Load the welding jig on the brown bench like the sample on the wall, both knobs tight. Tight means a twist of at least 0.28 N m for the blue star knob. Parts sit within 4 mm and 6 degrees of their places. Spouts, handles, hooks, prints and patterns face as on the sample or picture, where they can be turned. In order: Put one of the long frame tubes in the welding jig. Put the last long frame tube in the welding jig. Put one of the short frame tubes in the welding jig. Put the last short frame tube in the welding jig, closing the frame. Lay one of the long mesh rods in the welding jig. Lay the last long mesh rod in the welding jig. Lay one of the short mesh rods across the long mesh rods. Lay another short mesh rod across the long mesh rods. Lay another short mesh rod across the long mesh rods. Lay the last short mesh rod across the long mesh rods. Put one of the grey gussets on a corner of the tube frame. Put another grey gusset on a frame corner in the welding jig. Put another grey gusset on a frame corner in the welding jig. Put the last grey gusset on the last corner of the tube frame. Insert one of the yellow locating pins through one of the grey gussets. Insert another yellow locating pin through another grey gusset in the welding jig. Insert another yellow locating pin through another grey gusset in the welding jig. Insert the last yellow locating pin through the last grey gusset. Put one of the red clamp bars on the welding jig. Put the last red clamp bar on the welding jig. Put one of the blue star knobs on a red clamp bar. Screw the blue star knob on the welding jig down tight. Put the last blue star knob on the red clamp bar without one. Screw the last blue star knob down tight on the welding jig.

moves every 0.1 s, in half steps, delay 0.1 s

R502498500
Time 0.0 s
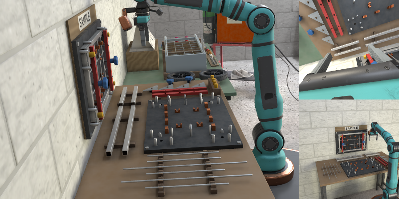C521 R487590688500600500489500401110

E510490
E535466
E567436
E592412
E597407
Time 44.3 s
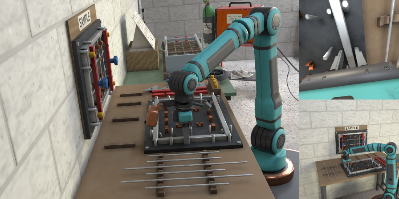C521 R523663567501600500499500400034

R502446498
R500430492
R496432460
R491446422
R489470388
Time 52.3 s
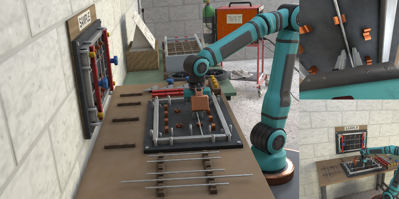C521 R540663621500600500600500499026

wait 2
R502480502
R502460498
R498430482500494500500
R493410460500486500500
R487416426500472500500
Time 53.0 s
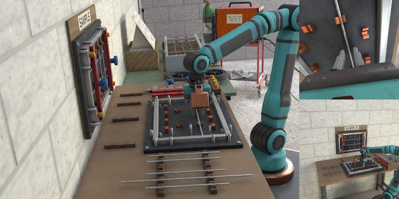C521 R540658621500600500600500499026

R481438396500462500500
R478468373500454500500
R477486363500450500500
R476496362498448500500
R475498362498448500500
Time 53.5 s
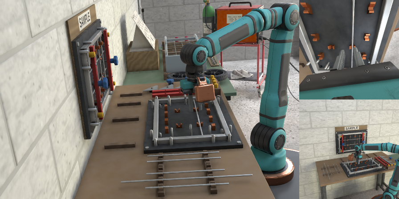C521 R536647601500600500597500525026

R477498361498448499500
R476498362500448500500
R476498362500448500500
R475500363500448500500
R477500363498450499500
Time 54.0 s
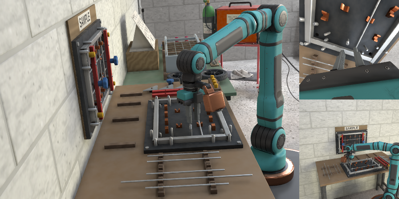C521 R531647572500600501581500558026

R478498364498450499500
R477498363497450500500
R476498363499448501500
R476498364498448501500
R477498364500448500500
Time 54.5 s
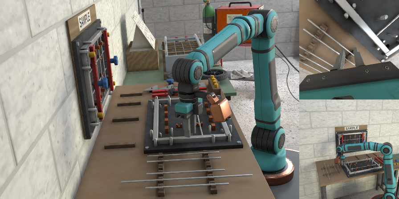C521 R525647544500600500555500583026

R477498364500450500500
R477498365500450500500
R476502368498452501500
R478506377498454501500
R482520400498462500500
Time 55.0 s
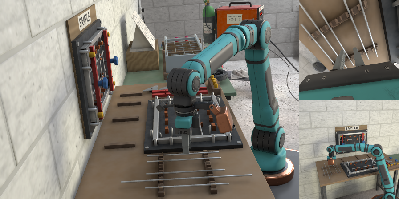C521 R520647516500600501522499598026

R488528425500472500500
R496528458500484500500
R499518482
R502508496
R502502502
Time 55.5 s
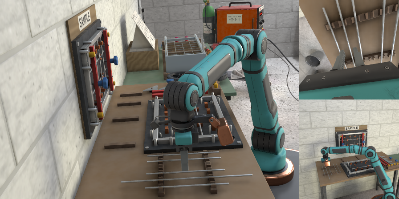C521 R517652501500600501503499600026

hold
hold
hold
R502512504500498500500
R504528506
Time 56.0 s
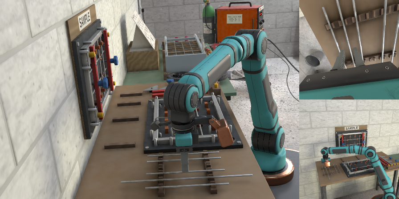C521 R517653501500600500503500600026

R504546506
R504554504
R502546502
R502530502
hold
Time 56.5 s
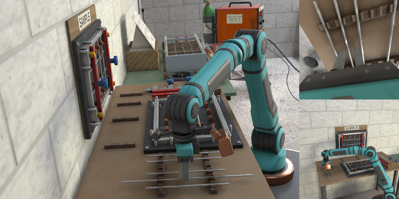C521 R518662501500600501502499600026

R502502502
hold
hold
R502498502500500500474
R502496502
hold
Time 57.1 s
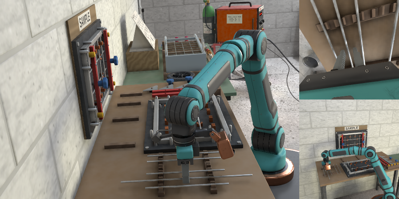C521 R518663501500600500502500600013

hold
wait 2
R502478504
R502460510500502500500
R502432532500510500500
R503422558500520500500
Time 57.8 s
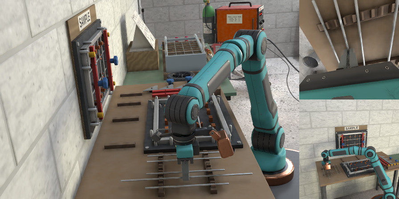C521 R518661501500600500502500600005

R503430592500534500500
R503452618500544500500
R503476633500548500500
R504490637500550500500
R504496637500550500500
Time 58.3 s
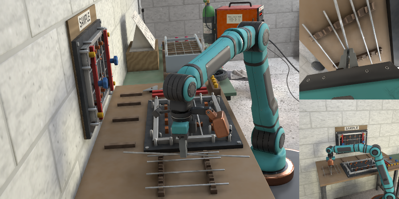C521 R518650519500600500525500597005

R503496638501552502500
R504496639501550502500
R503496640501550502500
R504496640500550500500
R504496639500552500500
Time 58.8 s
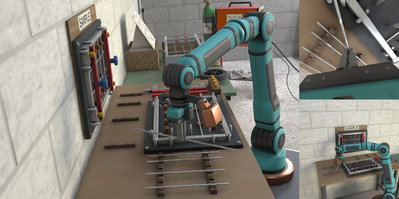C521 R518650547500600500557500582005

R504496638500552500500
R503496637500552500500
R504496639500550500500
R503496639502550501500
R503496639502550501500
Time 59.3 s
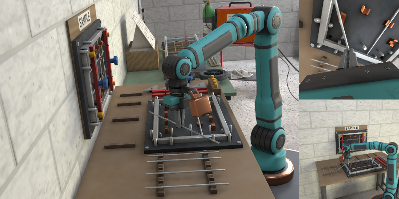C521 R518650575500600499583500555005

R504498638502550501500
R503498639501550498500
R504498639500550500500
R502498635502550501500
R504504626502546500500
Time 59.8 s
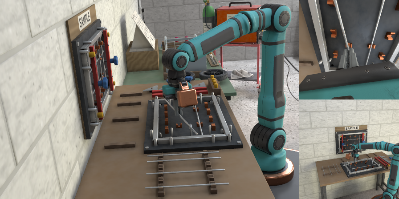C521 R519650604501600499597500522005

R503518596502536500500
R501534562502522500500
R501534530
R500526510
R502512502
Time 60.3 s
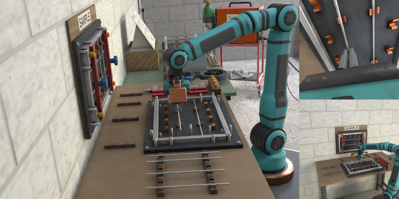C521 R519655622500600500600500499005

hold
hold
hold
R500502500
R500508500498502500500
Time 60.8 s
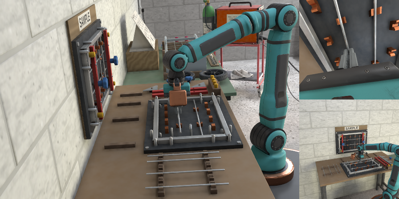C521 R519656622500600500600500499005

R500518500
R502524500
R502524500
R502522500
R502516502
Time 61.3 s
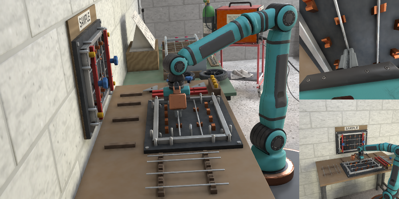C521 R519661622500600499600500498005

R502510502
hold
hold
hold
R502498500500500500521
hold
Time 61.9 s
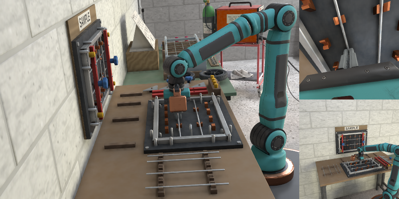C521 R519663622500600499600500498005

hold
hold
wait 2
R502480502
R502460498500502500500
R502436476500508500500
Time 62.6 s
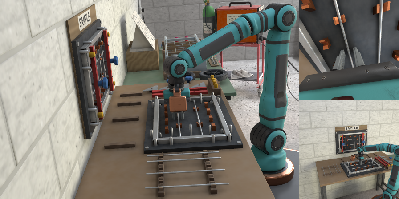C521 R519663622500600499600500498026

R501424448500518500500
R499436408500532500500
R501456380500542500500
R502480361500548500500
R502492356500550500500
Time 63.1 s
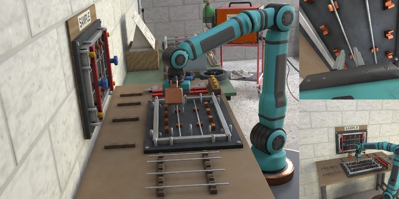C521 R518650610500600500599500483026

R502496354500550500500
R499498353500550500500
R499498352498550501500
R500498353498550501500
R501498354498550501500
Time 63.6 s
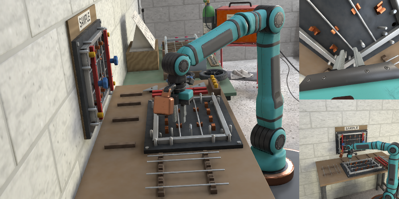C521 R518649580500600501587500450026

R502498354497550499500
R502498354497550500500
R500498354499552499500
R500498354500552500500
R501498354500550500500
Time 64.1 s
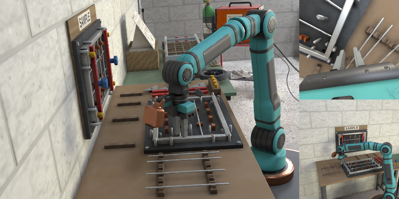C521 R518649550500600500563500423026

R501498355499550502500
R502498355499550502500
R501498355497550501500
R501498356498550499500
R500498359498548499500
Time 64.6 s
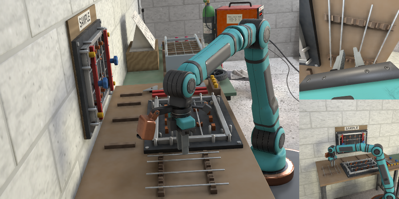C521 R518649519500600500532500405026

R501500368500546500500
R502506389500538500500
R502512416500530500500
R501514450498518500500
R500512478
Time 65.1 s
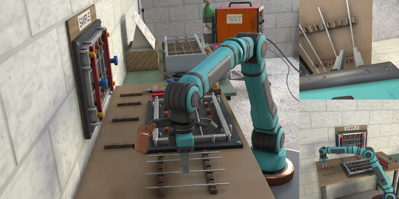C521 R517651494500600501501501400026

hold
hold
hold
hold
R504512502
R504530502500498500500
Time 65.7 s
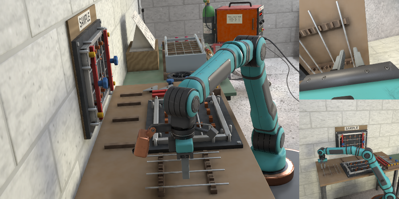C521 R517653491500600500498500400026

R506548502
R504556502
R504546504
R502530504
R502514502
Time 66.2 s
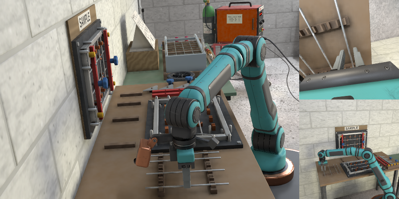C521 R518662491500600500498500400026

hold
hold
hold
hold
R502496502500500500474
hold
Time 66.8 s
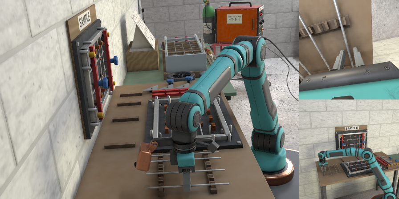C521 R518664491500600500498500400026

hold
hold
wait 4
R502480502
R502460506
R504430520
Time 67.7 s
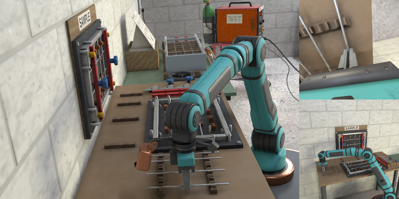C521 R518663491500600500499500400005

R507412542
R511416578
R514434608
R516462632
R518480642
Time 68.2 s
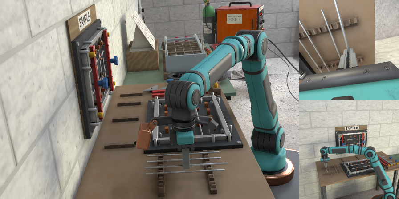C521 R519649501500600500498500400005

R518492646
R518496646
R518496646
R518496644
R518496646
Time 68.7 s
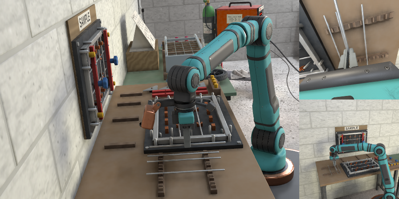C521 R522647530501600499498499400005

R518496646
R518496646
R518498646
R518498644
R518500644
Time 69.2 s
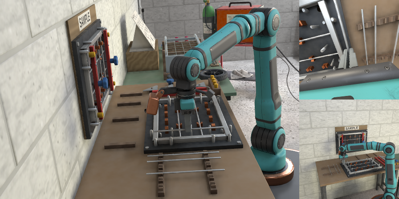C521 R525647559500600499498499400005

R518506640
R516516630
R512530598
R509540564
R505536532
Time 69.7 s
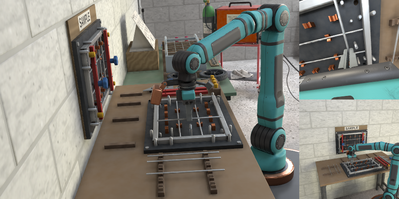C521 R528650587501600499498499400005

R504524514
R502510506
hold
hold
hold
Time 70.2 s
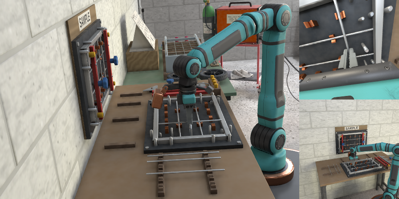C521 R529655591500600500498500400005

R502502500
R502510500
R502518500
R502524502
R502524502
R502524502
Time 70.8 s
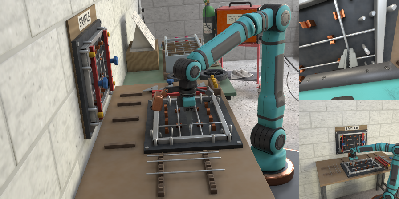C521 R529658590500600500498500400005

R500516502
R502510502
hold
hold
hold
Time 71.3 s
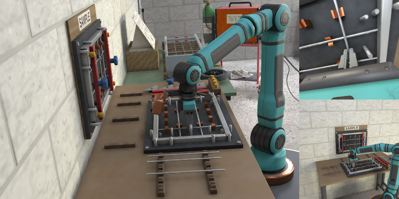C521 R529662590500600500498500400005

hold
R500498500500500500521
hold
hold
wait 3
R502482502
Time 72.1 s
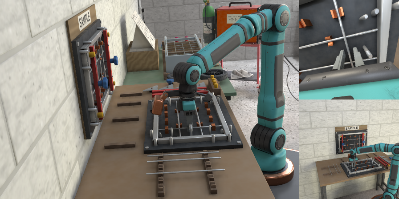C521 R529662590501600500498500400026

R502462502
R502430494
R500408482
R495406450
R491420416
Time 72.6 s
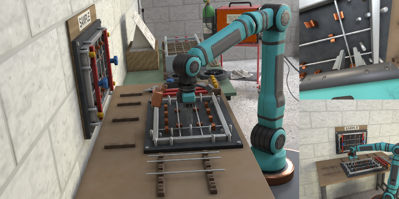C521 R528651589500600500498500400026

R486448386
R484472370
R484488364
R484496362
R484496362
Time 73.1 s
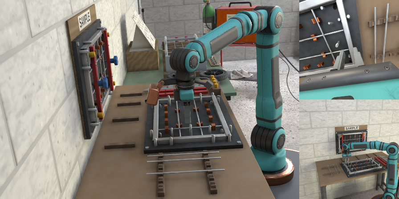C521 R525642565500600501498501400026

R482498362
R482498362
R482498362
R482500362
R484502362
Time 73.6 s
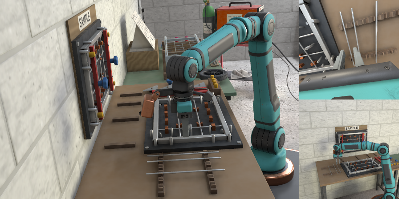C521 R521642536500600501499501400026

R484516370
R486530384
R491544418
R495548450
R500538480498500502500
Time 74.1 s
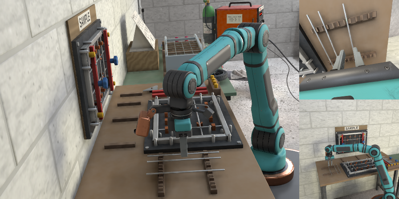C521 R518648512501600501499501400026

R502522494
R502510500
hold
R502500502500500500500
hold
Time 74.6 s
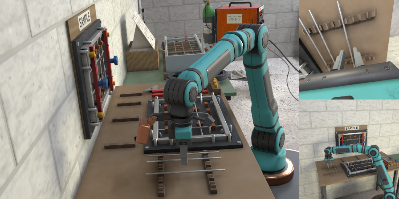C521 R517652511500600500499500400026

hold
R504512502
R504528500
R504548500
R502554500
R502546502
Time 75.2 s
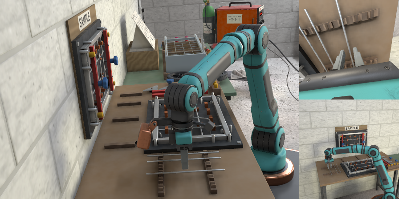C521 R518658511500600500499500400026

R502530502
R502514502
hold
hold
hold
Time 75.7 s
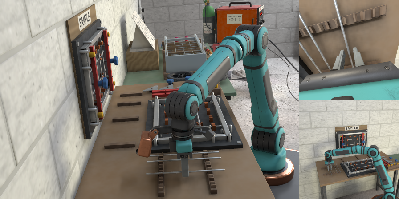C521 R518664511500600500499500400026

hold
R502496502500500500474
hold
hold
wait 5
R502480502
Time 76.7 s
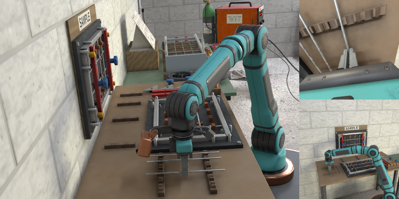C521 R518663511500600500499500400005

R502460506
R504432524
R509418548
R511424584
R516442614
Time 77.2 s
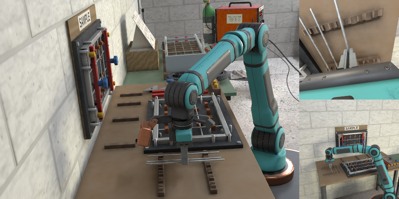C521 R518654515500600500499500400005

R516468636
R518484644
R518494646
R518496646
R518498646
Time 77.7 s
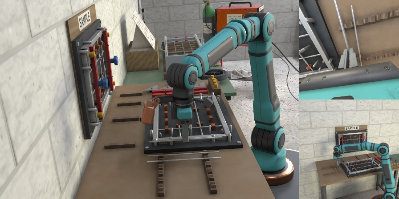C521 R521649542500600500499500400005

R518496646
R518498646
R518496646
R518498646
R518496646
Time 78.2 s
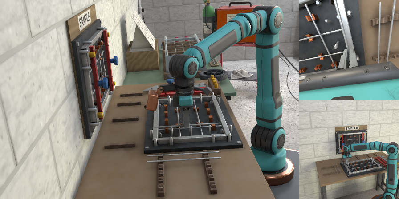C521 R525649572500600499499499400005

R518498646
R518498646
R518500642
R516504632
R513520598
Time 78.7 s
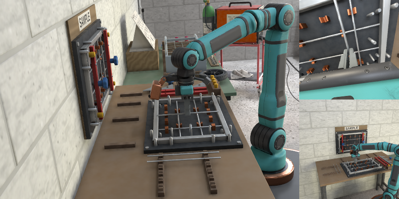C521 R528649601500600499499499400005

R509534560
R504536526
R500524508
R500510502
hold
